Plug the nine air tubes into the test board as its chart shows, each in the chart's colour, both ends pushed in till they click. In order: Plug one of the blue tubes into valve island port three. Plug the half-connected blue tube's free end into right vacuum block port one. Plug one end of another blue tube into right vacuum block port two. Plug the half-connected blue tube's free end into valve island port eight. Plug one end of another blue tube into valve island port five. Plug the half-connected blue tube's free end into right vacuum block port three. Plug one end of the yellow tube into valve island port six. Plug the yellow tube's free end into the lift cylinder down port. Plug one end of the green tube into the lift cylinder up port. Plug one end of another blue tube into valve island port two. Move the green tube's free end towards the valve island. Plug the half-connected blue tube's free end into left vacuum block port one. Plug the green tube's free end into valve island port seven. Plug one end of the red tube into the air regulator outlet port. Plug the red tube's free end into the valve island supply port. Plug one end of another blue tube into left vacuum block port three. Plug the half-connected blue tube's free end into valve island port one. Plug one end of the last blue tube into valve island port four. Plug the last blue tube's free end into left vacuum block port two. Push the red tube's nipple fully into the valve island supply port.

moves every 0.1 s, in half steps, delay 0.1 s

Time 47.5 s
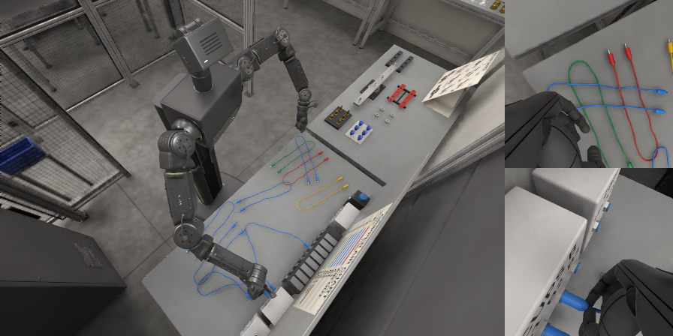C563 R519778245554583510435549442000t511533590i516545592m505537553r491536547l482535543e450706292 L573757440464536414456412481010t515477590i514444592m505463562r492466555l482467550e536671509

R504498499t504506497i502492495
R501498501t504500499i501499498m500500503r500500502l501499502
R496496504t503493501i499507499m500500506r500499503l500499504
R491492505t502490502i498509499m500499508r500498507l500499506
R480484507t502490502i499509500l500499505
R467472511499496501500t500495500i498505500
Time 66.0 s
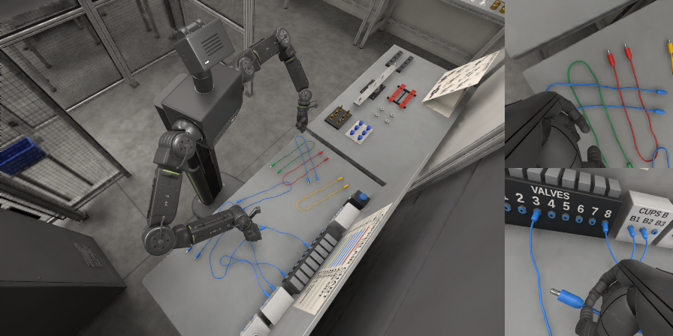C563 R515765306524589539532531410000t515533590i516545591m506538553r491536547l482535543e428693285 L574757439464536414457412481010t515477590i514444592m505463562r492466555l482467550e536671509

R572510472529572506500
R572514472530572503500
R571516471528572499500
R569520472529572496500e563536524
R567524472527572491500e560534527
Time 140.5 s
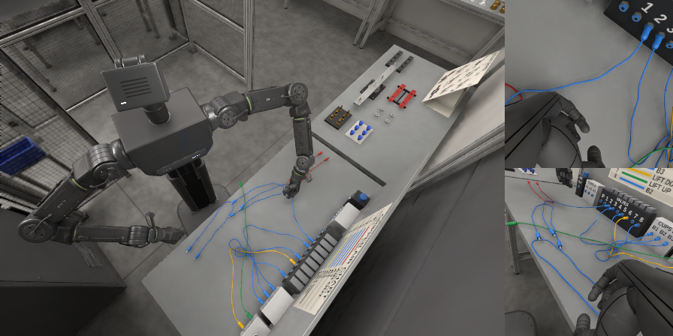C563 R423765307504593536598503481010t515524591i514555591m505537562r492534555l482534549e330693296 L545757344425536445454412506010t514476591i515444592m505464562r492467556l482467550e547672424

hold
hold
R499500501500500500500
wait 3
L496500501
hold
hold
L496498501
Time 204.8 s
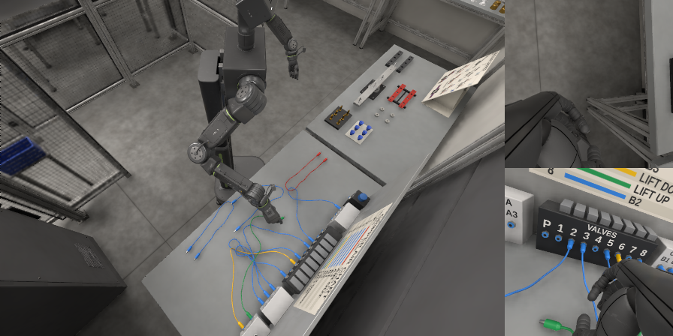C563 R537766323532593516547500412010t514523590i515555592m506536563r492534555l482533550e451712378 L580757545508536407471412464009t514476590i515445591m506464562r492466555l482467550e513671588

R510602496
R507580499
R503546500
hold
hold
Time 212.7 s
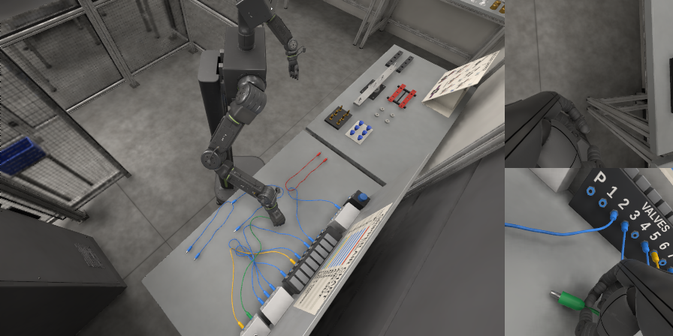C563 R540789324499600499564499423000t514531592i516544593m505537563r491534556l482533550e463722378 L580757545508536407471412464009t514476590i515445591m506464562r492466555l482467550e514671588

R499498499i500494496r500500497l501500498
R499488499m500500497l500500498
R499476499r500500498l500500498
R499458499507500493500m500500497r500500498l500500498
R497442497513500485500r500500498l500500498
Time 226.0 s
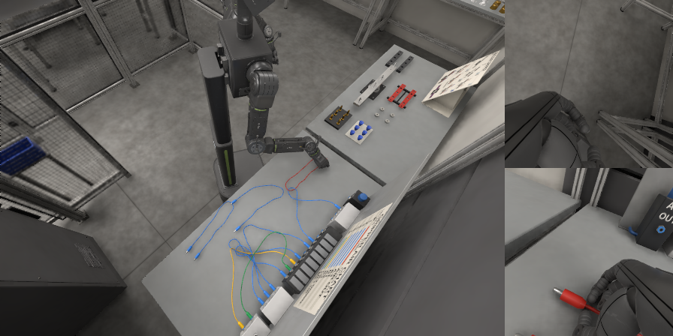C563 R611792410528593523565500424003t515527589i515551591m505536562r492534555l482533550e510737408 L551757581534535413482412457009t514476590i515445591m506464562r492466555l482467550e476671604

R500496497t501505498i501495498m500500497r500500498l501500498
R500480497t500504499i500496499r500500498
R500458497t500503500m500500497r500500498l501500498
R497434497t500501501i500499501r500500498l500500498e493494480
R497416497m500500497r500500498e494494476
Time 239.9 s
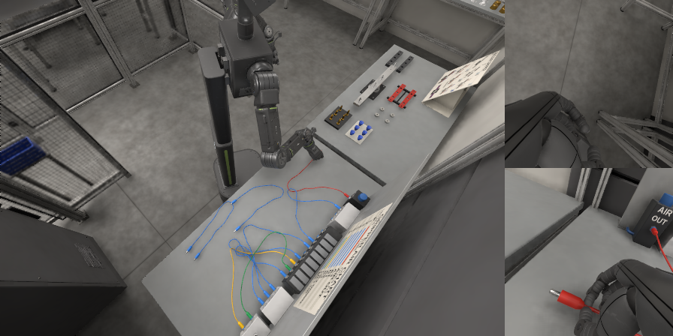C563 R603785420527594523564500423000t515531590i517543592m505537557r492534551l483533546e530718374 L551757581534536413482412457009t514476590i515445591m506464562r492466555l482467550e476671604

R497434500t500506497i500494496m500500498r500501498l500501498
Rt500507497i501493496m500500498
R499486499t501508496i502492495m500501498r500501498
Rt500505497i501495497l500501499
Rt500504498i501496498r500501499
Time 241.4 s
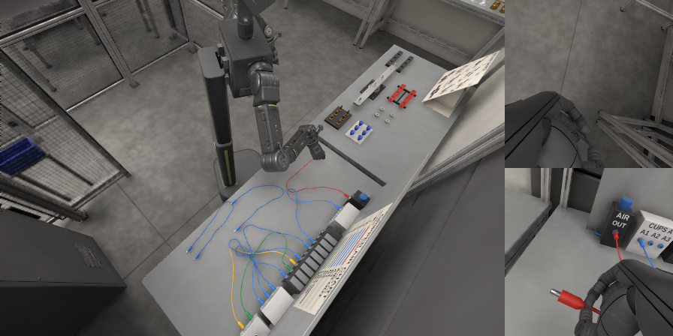C563 R599767406527593526545512411000t515531590i517544592m506537555r492536548l482535544e528702361 L551757581534535413482412457009t514476590i515445591m506464562r492466555l482467550e476671604

R459492380525554510500t500508496e459414461
R461496382525554507500i500492495m500500499e419466482
R460500375527556506500t500509495r500501499e382514504
R456502365527556503500e367544523
R452506360528558501500e378552535
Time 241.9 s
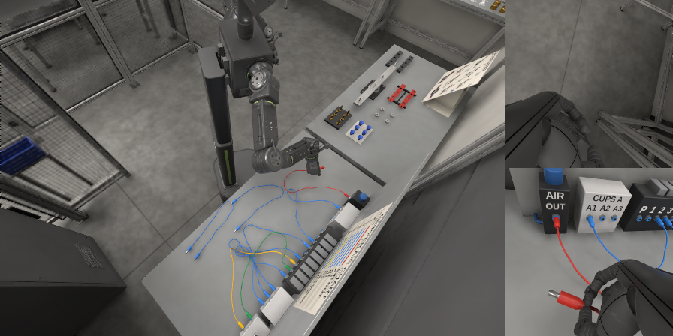C563 R591765382532589533508532406000t516532591i518543592m506538553r491536547l481535543e516689354 L551757581534536413482412457009t514476590i515445591m506464562r492466555l482467550e476671604

R452512357528560499500e397558544
R453516359529560496500e424548542
R455520360529562493500e449536533
R457524361527562491500
R462528362527560489500
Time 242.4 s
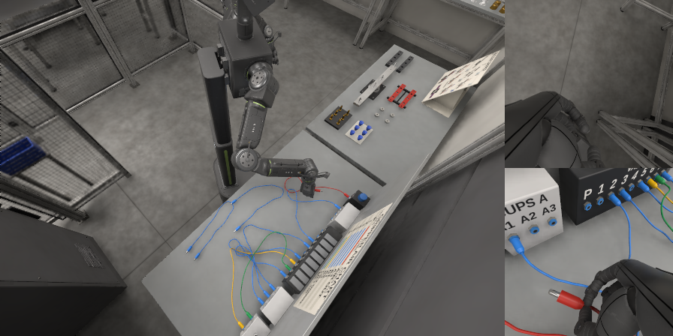C563 R583767354547581535472551419000t516532591i518543592m506538553r491536547l481535543e496698361 L551757581534536413482412457009t514476590i515445591m506464562r492466555l482467550e476671604

R470532368525558488500
R479536379523554487500
R491536398518546490500
R504534415513536491500
R516528434509522495500
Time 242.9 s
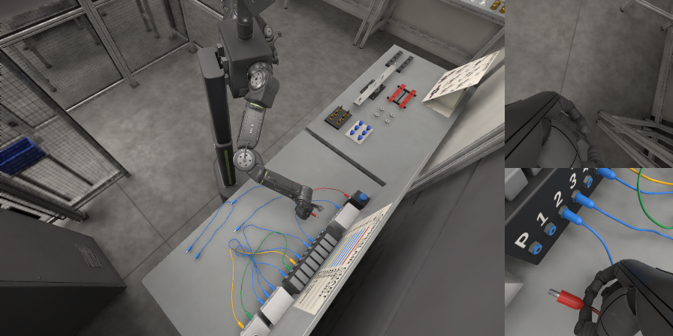C563 R578773328565571527450567446000t516532591i518543592m506538553r491536547l481535543e498703364 L551757581534536413482412457009t514476590i515445591m506464562r492466555l482467550e476671604

R524524452503514497500
R518514470
R511508485
R503502494
R499500499500500500500t500506497i499494496
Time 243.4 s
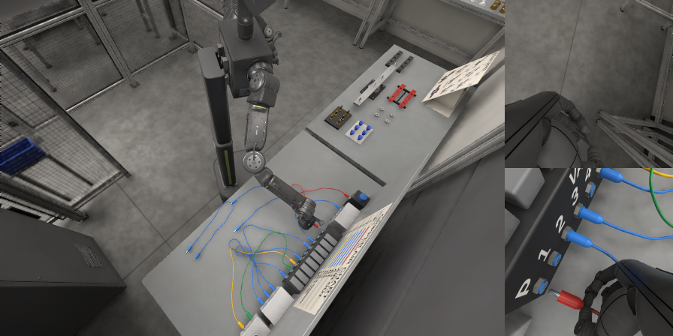C563 R581778318569568523446570454000t516532591i518543592m506538553r491536547l481535543e508706364 L551757581534536413482412457009t514476590i515445591m506464562r492466555l482467550e476671604

Rt500504498i499496498
Rt500504498m500500501r500499501
Rl501500501
hold
Rm500500501r500500501
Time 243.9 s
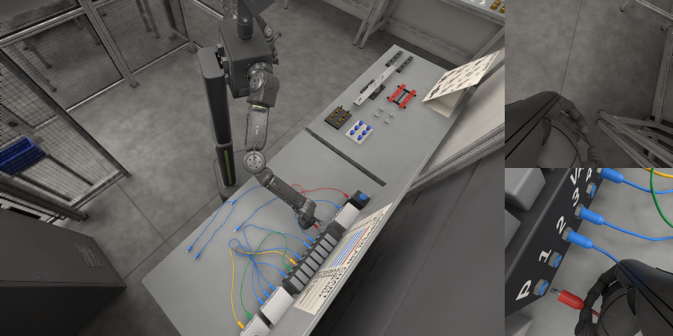C563 R581778318569568523446570454000t515531591i516544592m506538554r491536548l482535543e508706364 L551757581534536413482412457009t514476590i515445591m506464562r492466555l482467550e476671604

R500498500
R501500499501496501500
R504500496504494502500
R506502495504494502500
R509500492503496503500
R512500489
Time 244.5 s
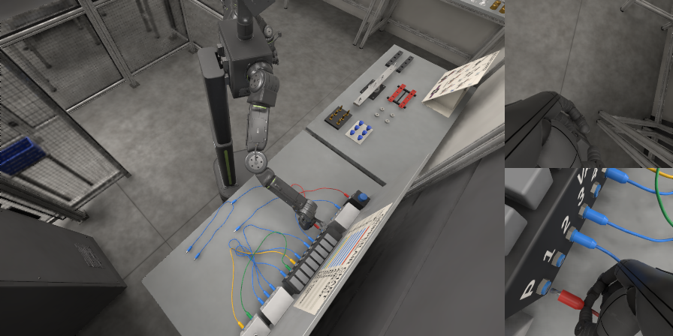C563 R582778317568568525447571454000t515531591i517544592m506538554r491536549l482535544e510706363 L551757581534536413482412457009t514476590i515445591m506464562r492466555l482467550e476671604

R515498487
R515498484
R518498484t500505497i500495497
R521500481t501506497i501494496m500500499r500500499
R521500481t501507497i501493496l500500499
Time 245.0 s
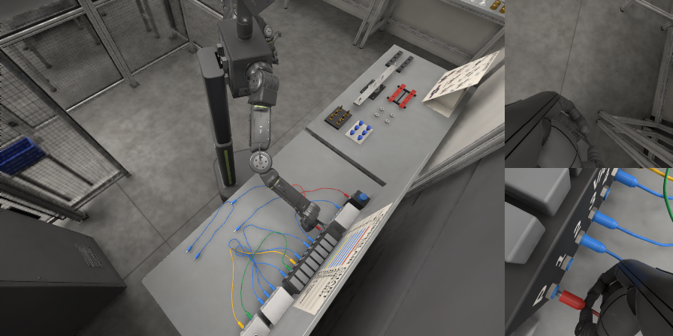C563 R584778315567569526446570454000t514531591i516544592m506538554r491536549l482535544e515706363 L551757581534535413482412457009t514476590i515445591m506464562r492466555l482467550e476671604

R519500483t502508496i502492495
Ri501491495m500500499r500501499
R513502491500498500500t504508496i502490494
hold
hold
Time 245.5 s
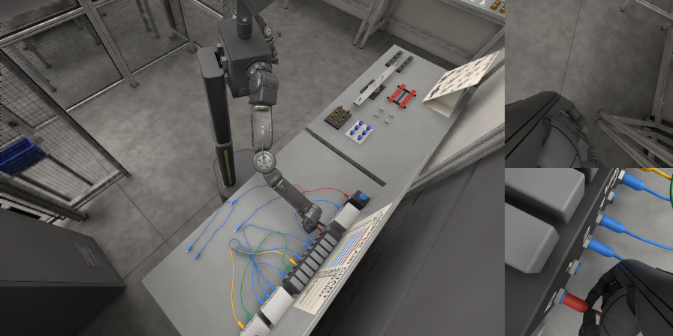C563 R586778313567569526446570454000t511532590i516544592m506538553r491536547l482535543e518705363 L551757581534535413482412457009t514476590i515445591m506464562r492466555l482467550e476671604

R506498497t505508496 L512482481514508501500
R503498500t504505497i501494496m500500501r500499501l500500501 L524466464528516499500
R498498504t504498500i500502499m500499505r500498503l501498502 L538460449540522496500
R493496504t503492502i498509500m500499509r500499505l500499504e480492496 L544468441544524495500
R484490506t503491502i498511500r500499506l500499506 L548480437546526494500
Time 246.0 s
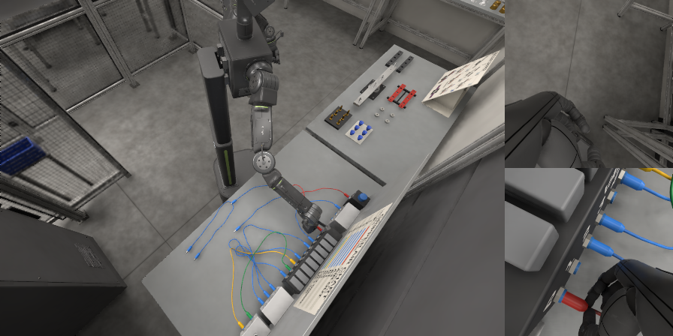C563 R586778314567569527446570453000t512532589i516545592m506537554r492535549l482534544e517705363 L553754577528546416478417448009t514476590i515445591m506464562r492466555l482467550e475670604

R474480507501498499500t502492501i498509500 L550492433546526491500
R469464517502492496500t500497500i499504500r500499503l501499502 L552502429549526488500
R467448530500484494500l501500501 L555508423549528485500
R479438551502472493500i500499500 L559514417553530481500
R491434573505462490500 L563522408558534477500
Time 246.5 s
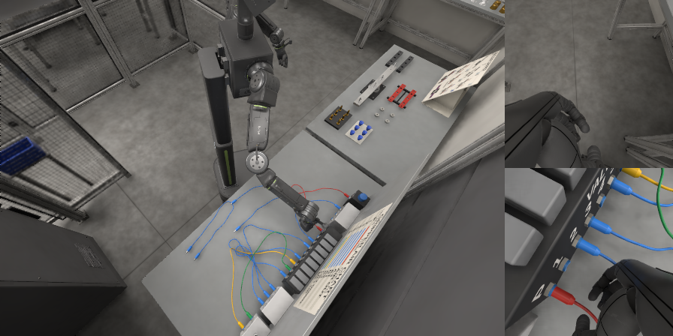C563 R582773316567568529449571452011t514523591i514556592m506537562r492534555l482533550e509703362 L563753563516570431463439430009t514476591i515445591m506464562r492466555l482467550e485674604

R504438594505456487500 L566530403561536472500
R512446605506452486500 L569538400561538466500e621578455
R514458614508452488500 L564546401560538465500
R518464618508450488500e473496506 L557548411554536464500
R521470621509450489500e484498503 L537536437538524474500
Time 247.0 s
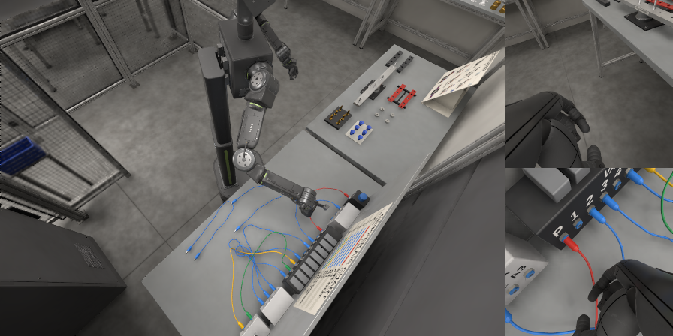C563 R582761335561562549470575442010t514523591i514555592m506537562r492534555l482533550e497701363 L577760545517590460436480426009t514476591i515445591m506464562r492466555l482467550e508688598

R522474623511450488500e493500501 L519522464521514484500
R522478623512450489500
R522480626512450489500 L499504499503502497500
R525482626512450489500
R526486627513450491500
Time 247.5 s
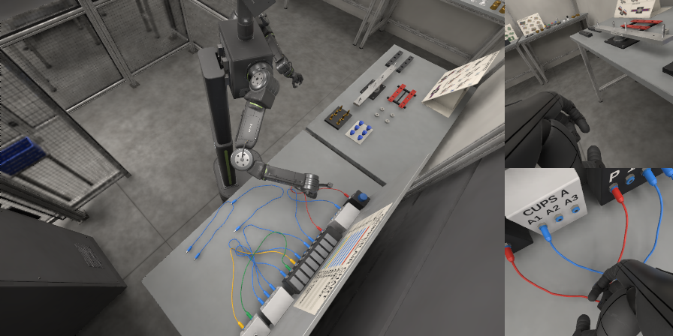C563 R586756360544555571496580440010t514523591i514555592m506537562r492534555l482533550e495701363 L582765537524593473427500432009t514476591i515445591m506464562r492466555l482467550e516696592

R528488626512450492500
R528490626513450494500
R526494625513450494500
R528496626514450495500
R528500626514450495500
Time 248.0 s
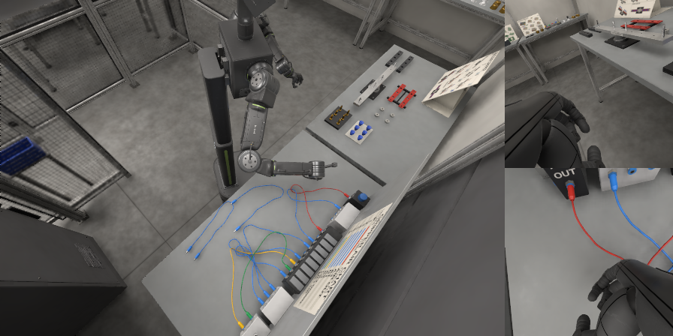C563 R592754386520547586519584450010t514523591i514555592m506537562r492534555l482533550e502703363 L582765537524593474427500432009t514476591i515445591m506464562r492466555l482467550e516696591

R529504625514450495500
R531512623513452496500e590512504
R528518615514454498500e598500503
R520516582510468499500e576494501
R509510543504482499500
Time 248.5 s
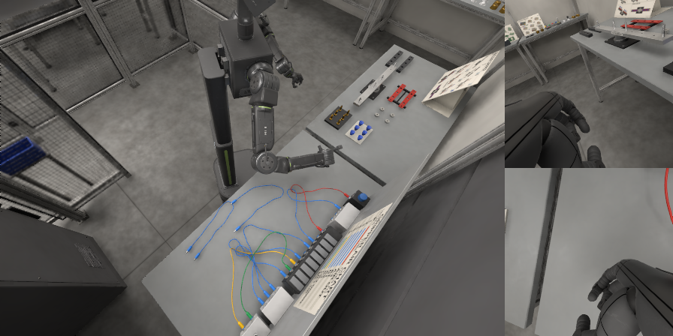C563 R597756411490538592536588468010t514523591i514555592m506537562r492534555l482533550e519706363 L582765537524593474427500432009t514476591i515445591m506464562r492466555l482467550e516696591

R501502516
hold
hold
hold
hold
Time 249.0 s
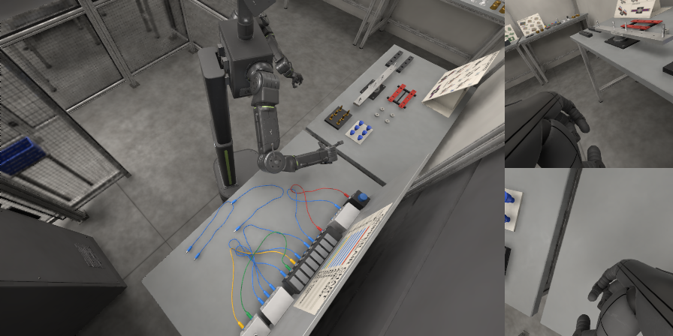C563 R598757417483536592538588473010t514523591i514555592m506537562r492534555l482533550e524705363 L582765537524593474427500432009t514476591i515445591m506464562r492466555l482467550e516696591

hold
L497498503
hold
hold
hold
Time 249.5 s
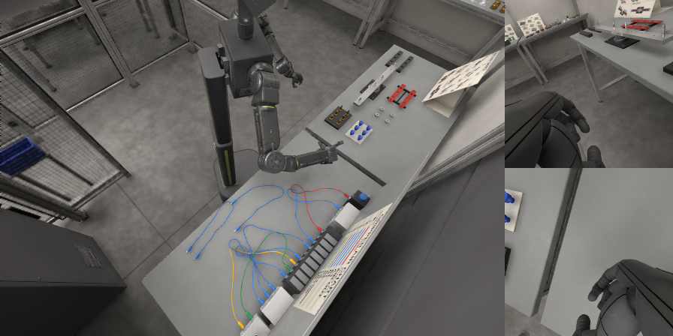C563 R598757417483536592538588473010t514523591i514555592m506537562r492534555l482533550e524705363 L582765537524593474427500432009t514476591i515445591m506464562r492466555l482467550e516695592

hold
B500499499
B499498494
L497500500 B499496487
B498493481
B497490474
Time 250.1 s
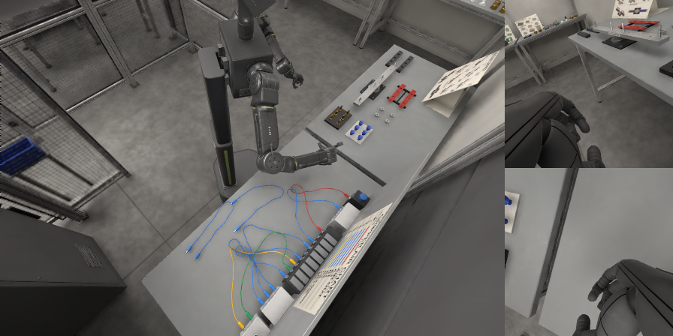C563 R597757414484536592538588472010t514523591i514555592m506537562r492534555l482533550e522705361 L583765535524593473426500433009t514476591i515445591m506464562r492466555l482467550e518695590

B496488468
B496486461
B495484456
B494482450
B493481445
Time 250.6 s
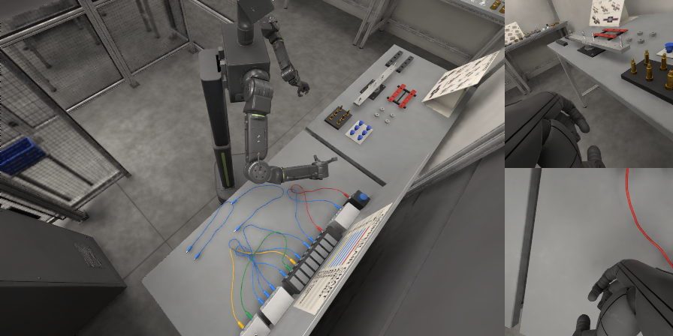C563 R588757393496536593534588467010t514523591i514555592m506537562r492534555l482533550e507705350 L590765515520593470418500443009t514476591i515445591m506464562r492466555l482467550e533695578

B493479439
B493477435
B492475431
B491474427
B490473424
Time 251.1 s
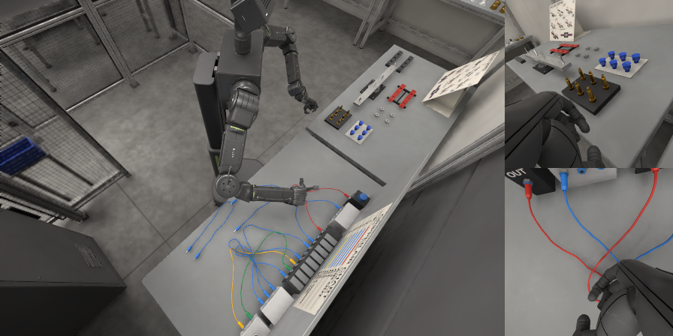C563 R566757359518536592525588460010t514523591i514555592m506537562r492534555l482533550e477705336 L596765477513593466407500464009t514476591i515445591m506464562r492466555l482467550e555695552

B490472421
B490471419
B490471417
B489471416
B489470415
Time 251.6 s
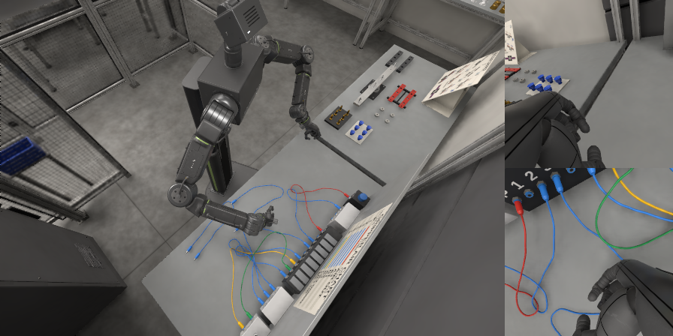C563 R526757324544536582512588455010t514523591i514555592m506537562r492534555l482533550e435705329 L590765428502593464400500493009t514476591i515445591m506464562r492466555l482467550e573695511

L498498504 B489470415
B489470415
B489470416
B490471418
B490472420
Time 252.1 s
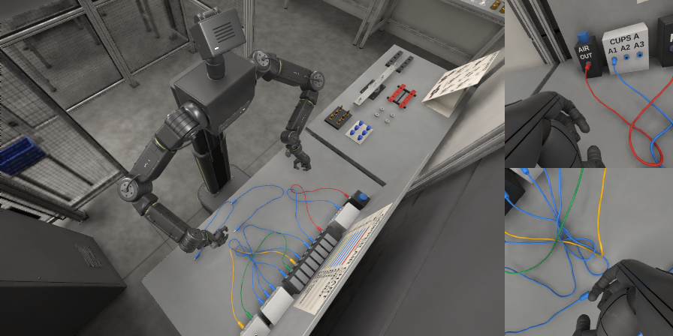C563 R474757302568536564497588453010t514523591i514555592m506537562r492534555l482533550e389705335 L568765380491593465403500525009t514476591i515445591m506464562r492466555l482467550e578695465

B490473423
R501498504 B491474426
B492475429
B492476433
B492477437
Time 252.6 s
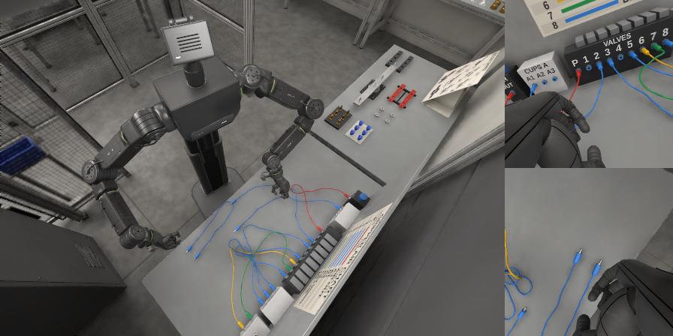C563 R424757297584536542484588456010t514523591i514555592m506537562r492534555l482533550e352705353 L536765345481593469414500552009t514476591i515445591m506464562r492466555l482467550e570695423

B493479442
B494481447
B495483452
B495485458
B496488465
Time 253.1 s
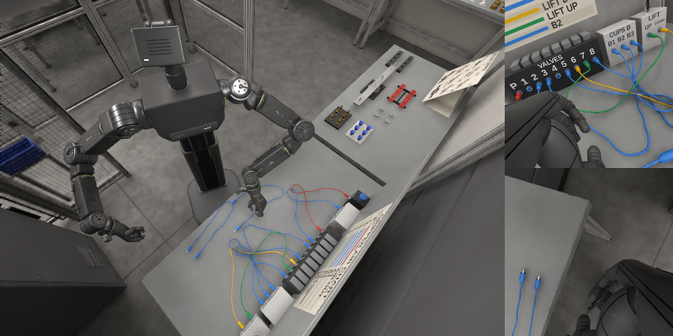C563 R387757302591536523475588460010t514523591i514555592m506537562r492534555l482533550e328705372 L506765326475593474427500569009t514476591i515445591m506464562r492466555l482467550e556695395

B497490471
B498492477
B498494484
B499496490
hold
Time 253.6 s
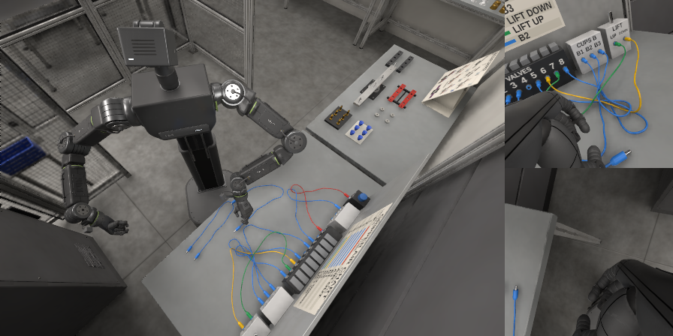C563 R370757308592536514471588463010t514523591i514555592m506537562r492534555l482533550e319705384 L491765319473593477435500576009t514476591i515445591m506464562r492466555l482467550e548695383

hold
hold
hold
hold
hold
